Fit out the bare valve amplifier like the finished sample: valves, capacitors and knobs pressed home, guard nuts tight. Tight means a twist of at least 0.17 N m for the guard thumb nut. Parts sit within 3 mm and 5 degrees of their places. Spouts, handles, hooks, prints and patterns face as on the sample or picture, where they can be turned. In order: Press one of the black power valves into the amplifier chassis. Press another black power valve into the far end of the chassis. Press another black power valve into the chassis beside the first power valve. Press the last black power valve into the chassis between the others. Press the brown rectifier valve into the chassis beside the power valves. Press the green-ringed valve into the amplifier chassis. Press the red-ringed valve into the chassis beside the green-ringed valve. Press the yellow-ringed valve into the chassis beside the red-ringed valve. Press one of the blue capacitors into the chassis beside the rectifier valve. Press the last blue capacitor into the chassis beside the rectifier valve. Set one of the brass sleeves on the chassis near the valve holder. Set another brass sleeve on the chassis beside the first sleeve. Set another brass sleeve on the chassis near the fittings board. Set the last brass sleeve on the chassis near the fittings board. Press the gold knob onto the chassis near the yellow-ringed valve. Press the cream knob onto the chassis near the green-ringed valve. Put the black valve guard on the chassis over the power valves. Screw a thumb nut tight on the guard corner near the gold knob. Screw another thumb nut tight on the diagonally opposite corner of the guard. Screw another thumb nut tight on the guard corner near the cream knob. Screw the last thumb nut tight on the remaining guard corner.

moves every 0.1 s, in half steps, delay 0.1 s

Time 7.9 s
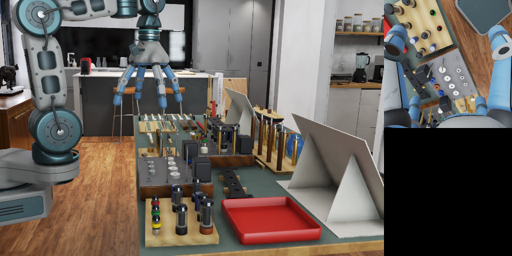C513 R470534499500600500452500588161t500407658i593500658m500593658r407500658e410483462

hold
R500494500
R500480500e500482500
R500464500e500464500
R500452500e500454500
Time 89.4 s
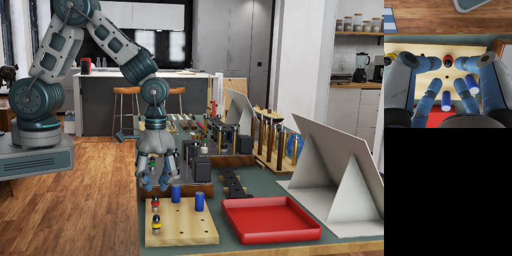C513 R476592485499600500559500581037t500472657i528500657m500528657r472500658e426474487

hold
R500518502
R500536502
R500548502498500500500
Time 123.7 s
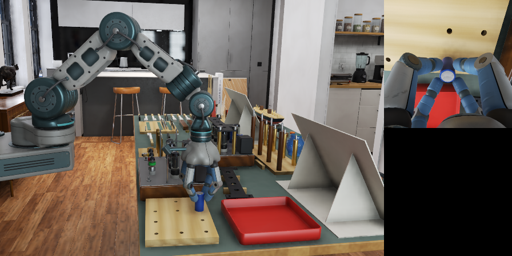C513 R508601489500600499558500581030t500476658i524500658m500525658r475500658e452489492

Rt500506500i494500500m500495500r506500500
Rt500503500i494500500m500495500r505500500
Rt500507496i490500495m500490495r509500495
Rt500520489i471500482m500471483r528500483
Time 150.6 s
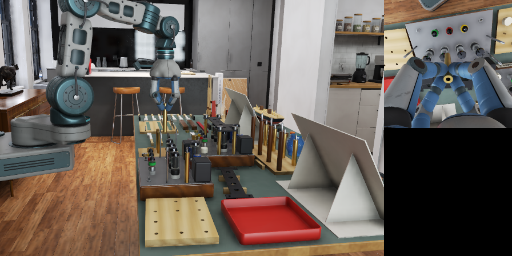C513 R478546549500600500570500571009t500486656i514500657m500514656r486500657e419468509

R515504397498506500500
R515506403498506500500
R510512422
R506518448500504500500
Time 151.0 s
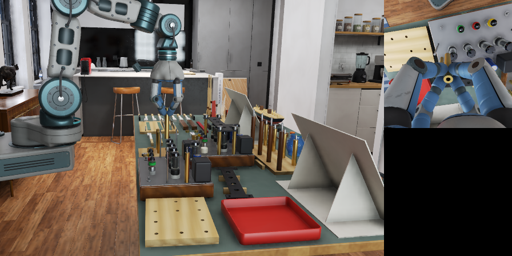C513 R482547527500600500573500568009t500486656i514500657m500514656r486500657e415468501

R504514476
Rt500514492i474500483m500476484
hold
hold
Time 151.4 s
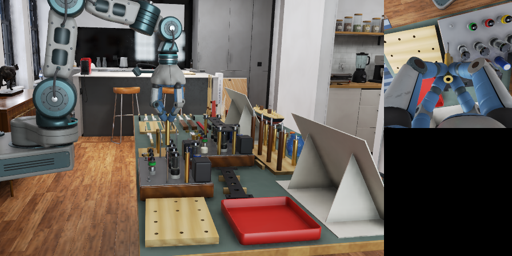C513 R482550520500600500574500567009t500486656i514500657m500514656r486500657e415468499

hold
R500506502
R500514502
R500516502
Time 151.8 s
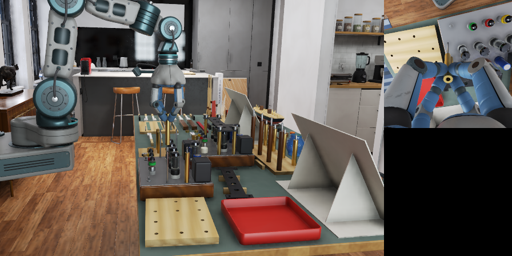C513 R482550520500600500574500567009t500486656i514500657m500514656r486500657e415468500

R500512500
R500508500
R500506500
R500504500
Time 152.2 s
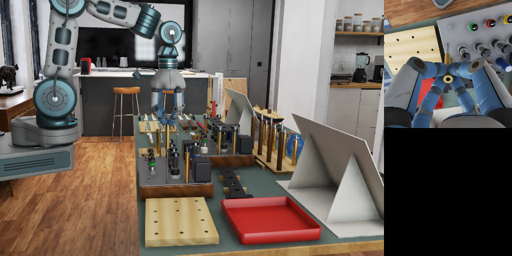C513 R482553520500600500574500567009t500486656i514500657m500514656r486500657e416468500

hold
hold
R500528500
R500558500
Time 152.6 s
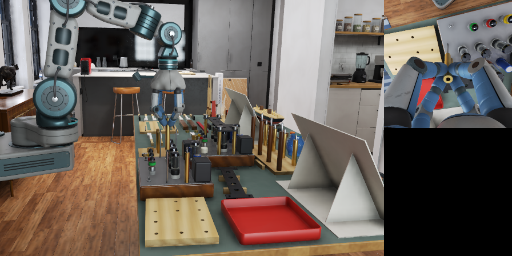C513 R482554520500600500574500567009t500486656i514500657m500514656r486500657e416468500

R500578500
R500584498
R499584498
R500578500
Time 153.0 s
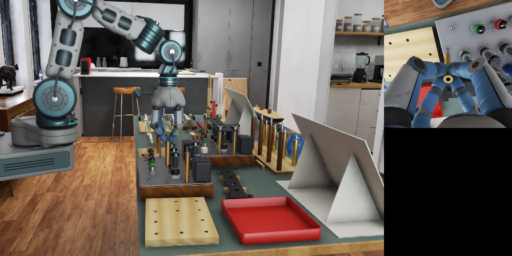C513 R482569520500600500574500567009t500486656i514500657m500514656r486500657e422469502

R500558500
R500538500
R500518500
hold
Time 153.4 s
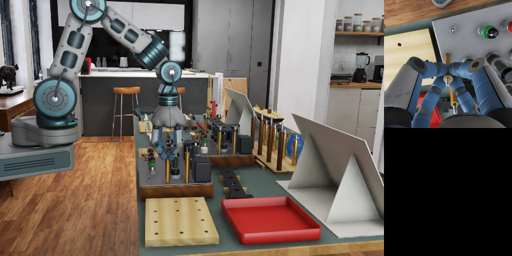C513 R482582520500600500574500567009t500486656i514500657m500514656r486500657e428471504

hold
Rt500510495i480500488m500482489r520500489
Rt500504499i493500497m500494497r507500497
Rt500499500i501500500m500501500r499500500
Rt500497500i503500500m500503500r497500500
Rt500496500i504500500m500504500r496500500
Rt500497500
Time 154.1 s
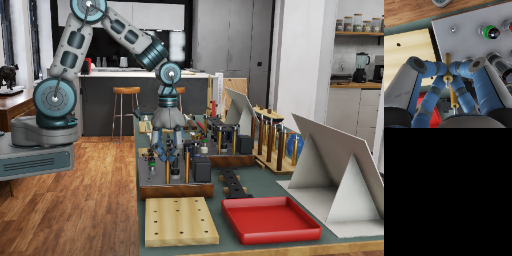C513 R482582520500600500574500567013t500484657i516500658m500516657r484500657e429471504

Ri504500500r497500500
Rt500498500m500502500r497500500
Rm500502501
Rt500498501
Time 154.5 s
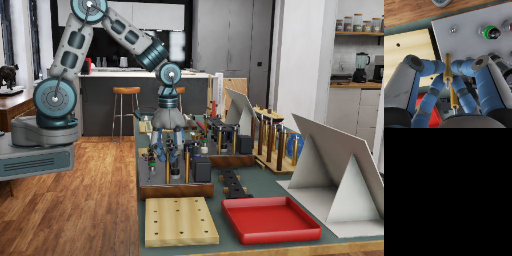C513 R482582520500600500574500567020t500480657i520500657m500520657r480500657e429472504

Ri501500500r499500500
Rm500501500
hold
R500494500t500497500i503500500m500503500r497500500
R500470500
R499442506
R496426524500498500500
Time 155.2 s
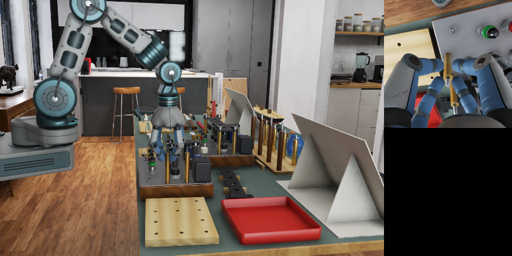C513 R482580520500600500574500567028t500477657i523500657m500523657r477500657e427471503

R493426548
R488444577500496502500e486496515
R484466599500494502500e502500525
R485486607500494500500
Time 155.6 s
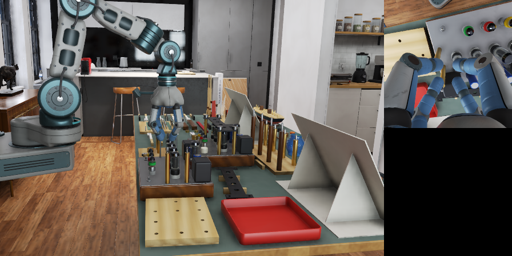C513 R481565529500600500573500568029t500476658i524500657m500524657r476500657e421469504

R486498612500494500500
R483504613500494500500
R483504613500494500500
R484504611500494500500
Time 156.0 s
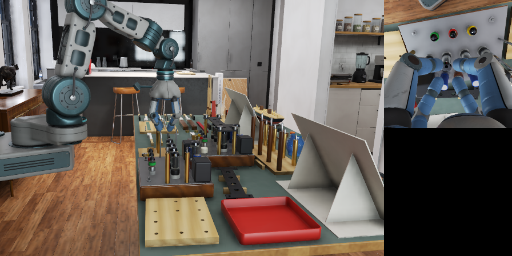C513 R478564553500600499570500571029t500476658i524500658m500524657r476500657e425469514

R484506609502494500500
R484506609502494500500
R484504611502494500500
R484504611500494500500
